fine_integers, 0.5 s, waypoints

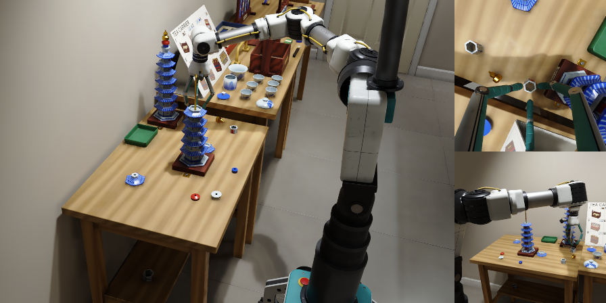R 643 -486 65, 3 1 -100, 99 -13 3, 39, tips 0 -26 199, 22 13 200, -23 13 199. Base. Camera 152 1132 979, 18 -81 -55, -97 -25 6
64340,-48558,6470,23462,20634,481,3860,0,-2553,19938,2244,1271,19969,-2254,1254,19907,0,0,0

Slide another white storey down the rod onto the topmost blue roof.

63531,-49124,6019,15694,25540,2626,3860,0,-2547,19941,2235,1354,19959,-2244,1239,19909,-9,1,0
